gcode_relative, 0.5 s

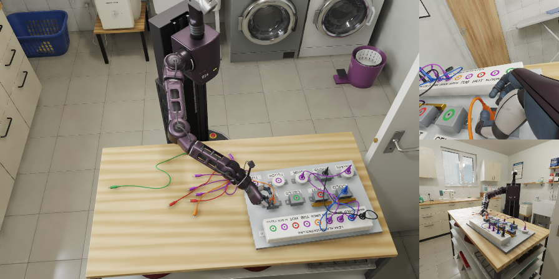R 733 -229 79, 52 69 -50, 78 -62 -3, 13, tips 14 21 91, 14 58 92, 5 37 62, -8 34 55, -18 33 49. Base. Camera 1130 -888 1427, -46 40 -79, 68 73 -3

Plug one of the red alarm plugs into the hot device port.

G91 G1 X-22.8 Y-28.3 Z34.7 A0.0 B0.0 C0.0 S12.4
M100 (thumb) 0.5 1.2 0.1
